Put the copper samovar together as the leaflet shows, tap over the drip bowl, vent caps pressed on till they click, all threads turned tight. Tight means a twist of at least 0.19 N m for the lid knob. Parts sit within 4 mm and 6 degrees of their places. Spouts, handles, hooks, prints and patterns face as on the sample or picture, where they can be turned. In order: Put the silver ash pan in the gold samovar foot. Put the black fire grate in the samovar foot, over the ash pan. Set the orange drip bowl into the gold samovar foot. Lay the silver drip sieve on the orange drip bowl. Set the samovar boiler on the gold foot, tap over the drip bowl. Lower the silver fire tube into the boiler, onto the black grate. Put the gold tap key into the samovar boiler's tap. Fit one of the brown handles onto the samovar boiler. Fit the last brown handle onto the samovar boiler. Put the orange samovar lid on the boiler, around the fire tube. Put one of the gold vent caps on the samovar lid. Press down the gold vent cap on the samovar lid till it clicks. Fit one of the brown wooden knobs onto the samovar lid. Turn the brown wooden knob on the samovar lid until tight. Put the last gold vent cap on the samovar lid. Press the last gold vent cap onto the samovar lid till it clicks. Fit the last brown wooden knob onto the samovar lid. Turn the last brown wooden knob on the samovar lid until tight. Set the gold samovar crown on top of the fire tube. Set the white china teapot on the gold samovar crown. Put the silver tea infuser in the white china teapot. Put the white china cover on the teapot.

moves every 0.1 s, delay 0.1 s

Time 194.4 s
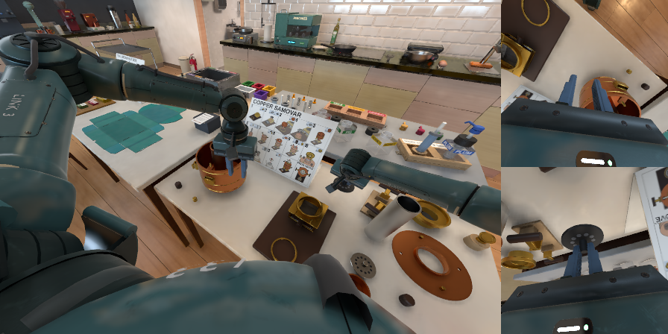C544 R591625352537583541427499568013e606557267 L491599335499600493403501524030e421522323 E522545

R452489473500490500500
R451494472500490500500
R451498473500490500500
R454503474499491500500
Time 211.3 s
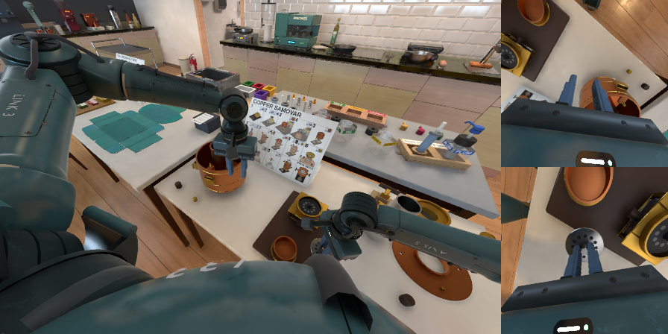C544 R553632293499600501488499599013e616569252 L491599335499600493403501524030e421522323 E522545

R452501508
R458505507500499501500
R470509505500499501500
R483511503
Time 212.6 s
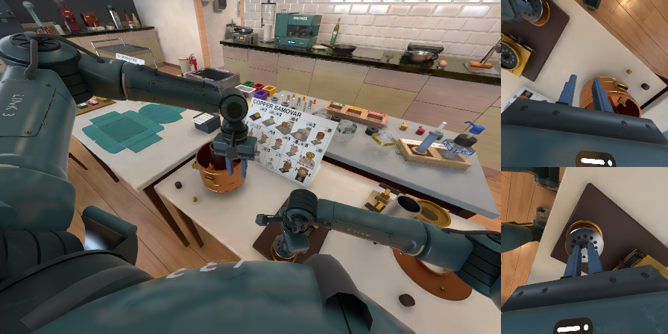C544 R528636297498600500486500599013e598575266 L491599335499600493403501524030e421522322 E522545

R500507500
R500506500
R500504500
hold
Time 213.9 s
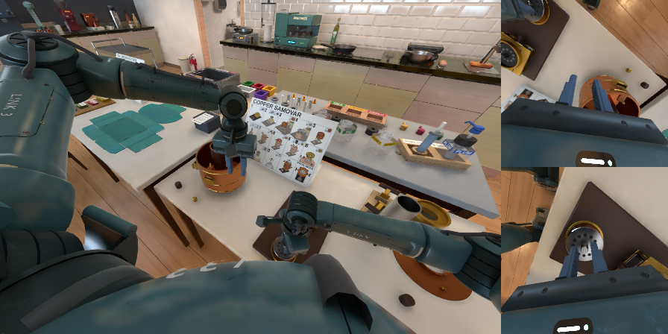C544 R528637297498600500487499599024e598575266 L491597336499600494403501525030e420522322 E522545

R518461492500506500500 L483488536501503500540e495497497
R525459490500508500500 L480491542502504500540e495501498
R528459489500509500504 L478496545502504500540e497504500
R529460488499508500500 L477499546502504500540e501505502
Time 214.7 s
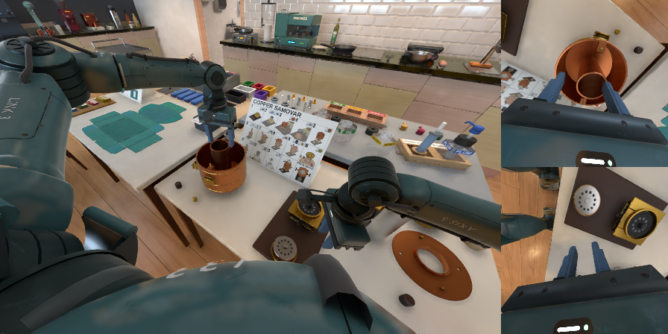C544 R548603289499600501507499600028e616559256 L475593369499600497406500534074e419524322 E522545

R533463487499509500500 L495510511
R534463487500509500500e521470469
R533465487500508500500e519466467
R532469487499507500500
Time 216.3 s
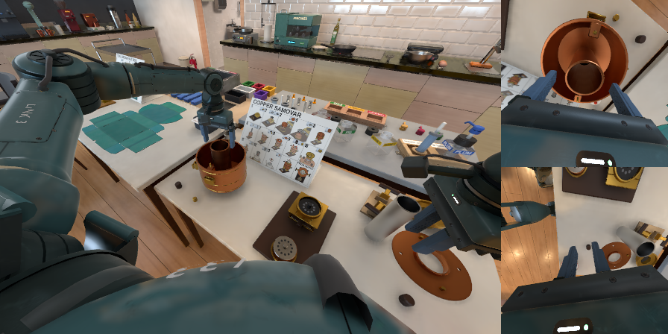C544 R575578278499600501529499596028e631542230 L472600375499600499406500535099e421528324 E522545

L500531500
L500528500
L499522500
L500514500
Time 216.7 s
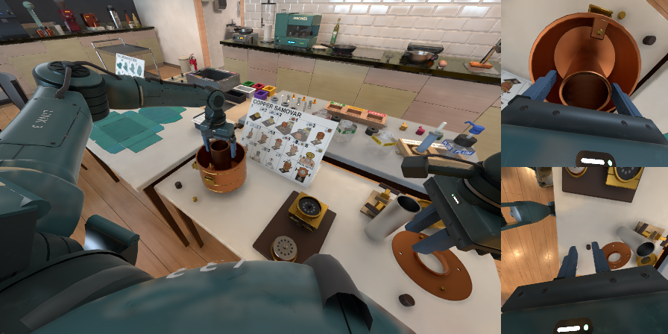C544 R575578278499600501529499596028e631542230 L472612375499600499406500535099e422532325 E522545

L500510500
L500506500
L500503500
hold
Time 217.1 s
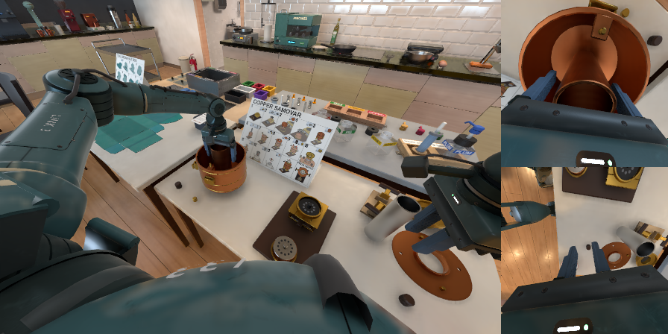C544 R575578278499600501529499596028e631542230 L472617375499600499406500535099e423535325 E522545

L500500500500501500463
hold
hold
hold
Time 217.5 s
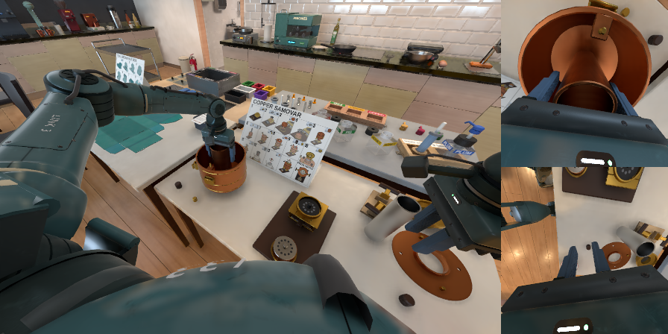C544 R575578278499600501529499596028e631542230 L472617375499600499407500536080e423535325 E522545

hold
hold
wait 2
L501489500500498500500
L502478499500496500500
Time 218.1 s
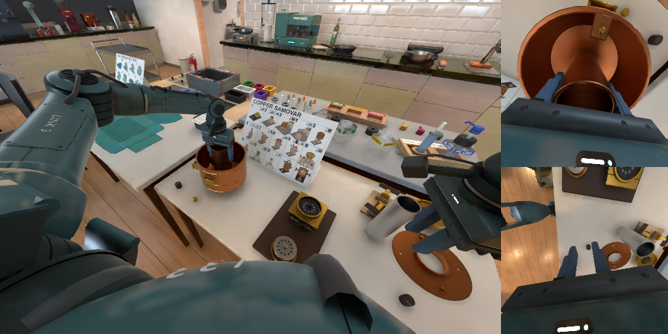C544 R575578278499600501529499596028e631542230 L472617375499600499407500536075e423535325 E522545

L510464496500492500500e501481498
L520455491502488500500
L529452485501485500500
L533459482501485499500
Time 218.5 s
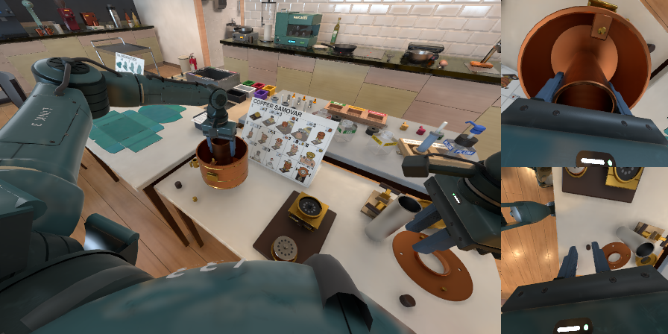C545 R575577278499600501529499596028e631542230 L476607373499600498403499525075e423529324 E522545

L537468480501485499500e515484502
L538476479500485500500e520485503
R500500499 L539478478500485500500e522486503
L540480477501485499500e524487503
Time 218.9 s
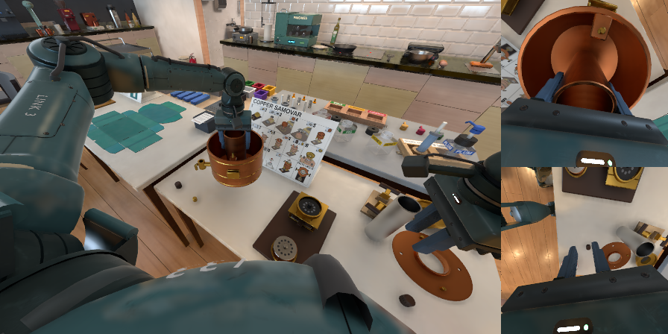C545 R575578278499600501529499596028e631542230 L492595364499600498400499498075e432522325 E522545

L540482477501485499500e526487502
L540484477500485500500e529489502
L540486477500485500500e531490501
L540487477500485500500e531489499
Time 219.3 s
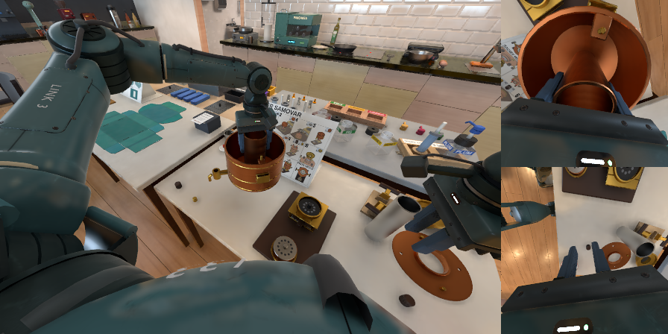C545 R575578278499600501529499596028e631542230 L507591355500600499403499477075e440518326 E522545

L540488477500485500500e533491498
L540489477500485500500e535494498
L540491477500485500500e536494496
L540493477500485500500e537494494
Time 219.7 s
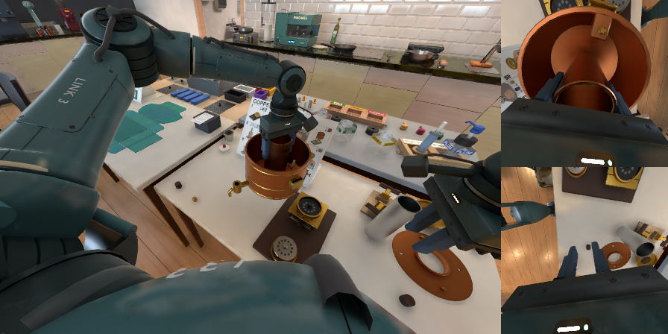C545 R575578278499600501529499596028e631542230 L524588346499600499411499455075e454515326 E522545

L540494477501485500500e537496492
L540495477501485500500e537498491
L539498477500486500500e537501490
L536501478499486500500e535503489
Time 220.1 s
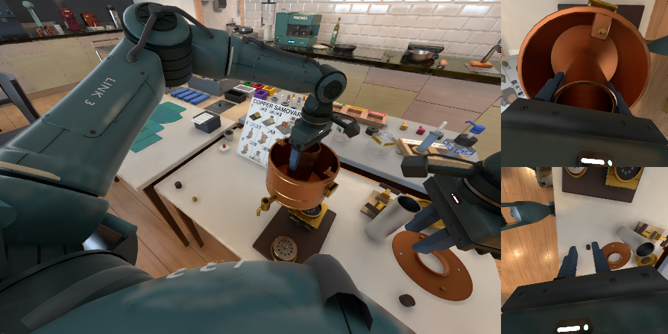C545 R575578278499600501529499596028e631542230 L542588336499600499424499435075e470515323 E522545

L528505483500489499500e529505491
L517505489500492500500e518505494
L506502495500496500500e510502497
L500496499e504499499
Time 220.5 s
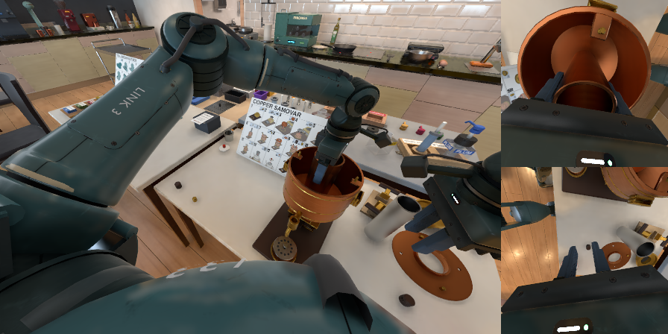C545 R575578278499600501529499596028e631542230 L554592329500600499436499423075e482517319 E522545

Le500498500
hold
hold
hold
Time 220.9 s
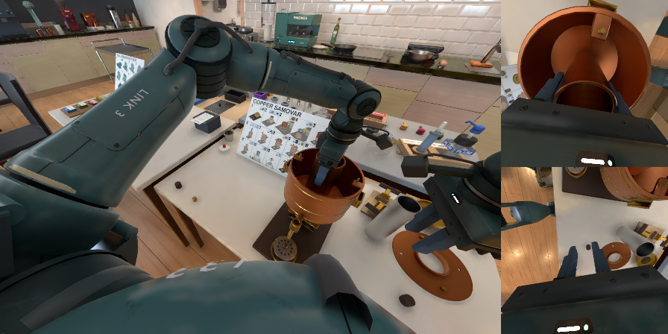C545 R575578278499600501529499596028e631542230 L555593329500600499437499422075e482518319 E522545

L499493499
L499493498
hold
L499493499
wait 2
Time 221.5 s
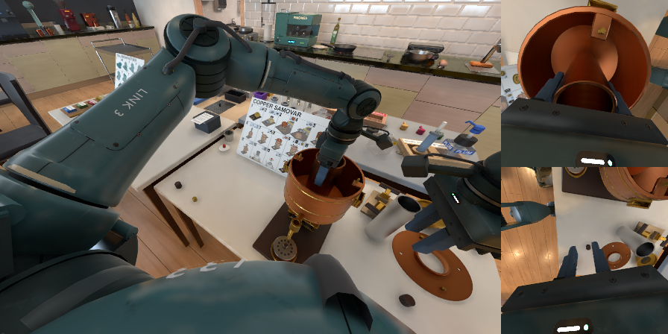C545 R575578278499600501529499596028e631542230 L554593328500600499437499422075e482517319 E522545

L500495499500500501500
L500497499
L500500499
L499502499
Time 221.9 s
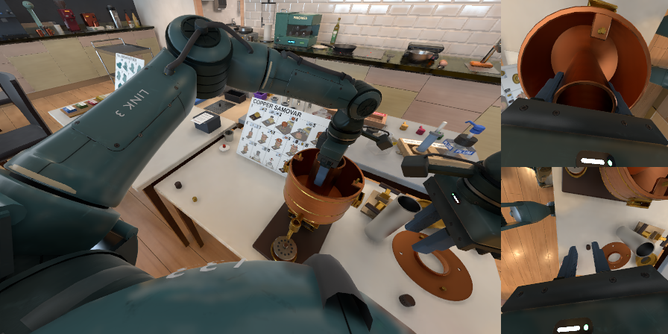C545 R575578278499600501529499596028e631542230 L555593328499600499437498422075e483518319 E522545

L499506499e503502500
L499509499e502505501
L500508500e504504500
L499505500500500501500
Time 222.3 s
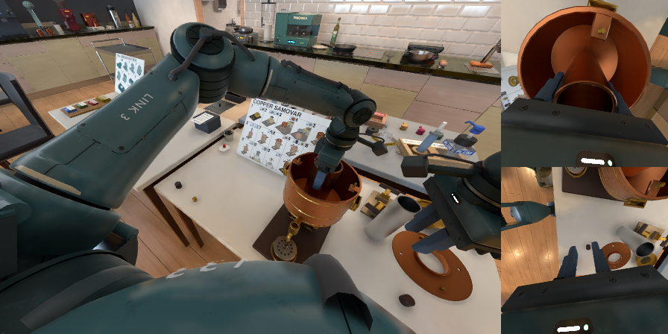C545 R575578278499600501529499596028e631542230 L555599328500600499437499422075e483521320 E522545

L500500500
L500498498
hold
hold
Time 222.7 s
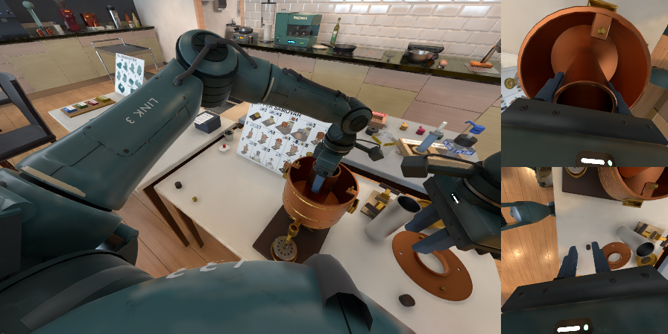C545 R575578278499600501529499596028e631542230 L555601329499600499437499422075e484521320 E522545

L499502499500500500515
hold
hold
hold
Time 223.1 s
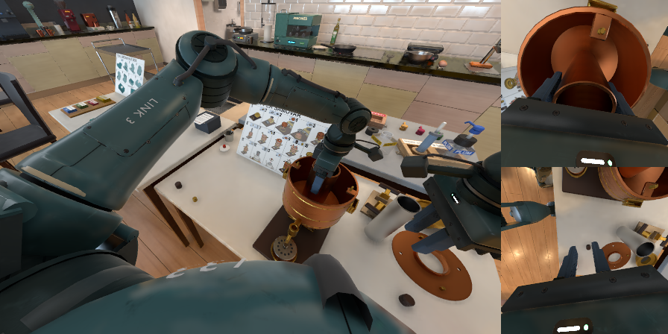C544 R575578278499600501529499596028e631542230 L555601329500600499437499422089e484522320 E522545

R501499501 L500500500
R504495504 L500494499
R510492509500501500500 L500487499
R519495517500502500500 L499478500
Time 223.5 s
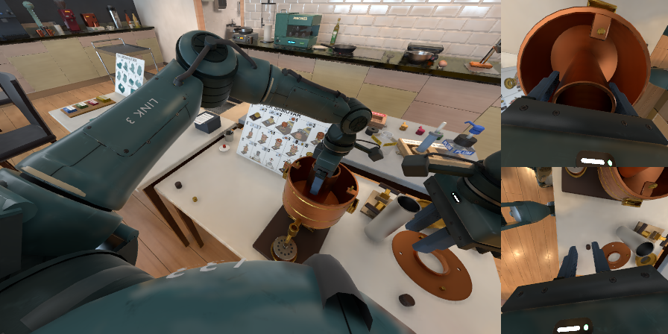C544 R576577279499600501529499596028e631542230 L555601329500600499437499422090e484521320 E522545

R527500525500502500486 L499472500e497485497
R533506530500503500500 L500465500e497481495
R536510533500503500500 L498461500e495480495
R536514533500503499500 L485462498500496500500e482477498
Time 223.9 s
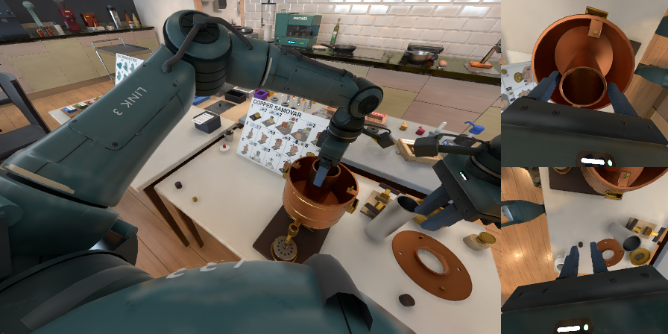C544 R586577288499600501532499595018e631543230 L555589329500600499437499422090e482515319 E522545

R535517533500503499500 L470466494500493500500e468474501
R534519532500503499500 L459471491500492500500e459474502
R534521532500503499500 L455476491500492500500e455476501
R531523529501502499500 L453480491499492501500e453480499
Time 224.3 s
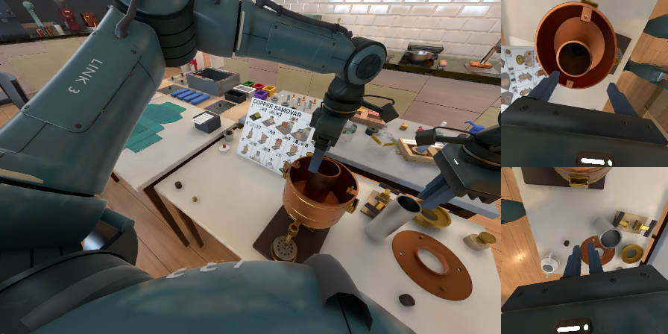C544 R602584302499600500537500593014e630545234 L544574327500600500444500417090e470505319 E522545

R526524525501502500500 L451482490499492501500e452483496
R518521517501502500500 L450484489499492501500e451487494
R510517510 L451485490500491500500e451490492
R503510504500501499500 L451486490500491500500e451493489
